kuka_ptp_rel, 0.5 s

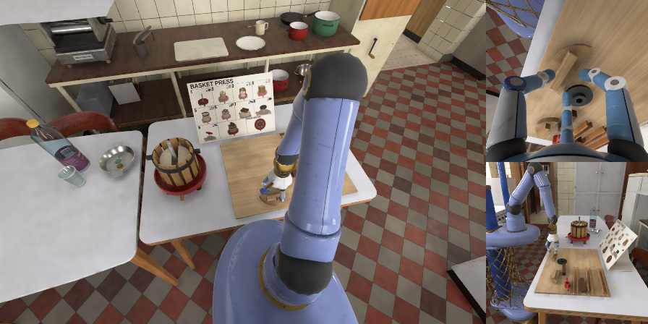R joints 21 35 5 134 -14 11 -3, 370 -89 71, 0 1 -100, 100 -1 0, 43, tips 0 -30 147, 26 15 147, -26 15 147. Torso joints 579. Base. Head -13 54. Camera 11 135 833, 57 -13 -81, -22 -97 0

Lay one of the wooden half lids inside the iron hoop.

PTP_REL {A1 -1.31, A2 5.10, A3 -2.03, A4 -0.88, A5 -0.65, A6 -4.39, A7 0.27}
GRIP(43.0)
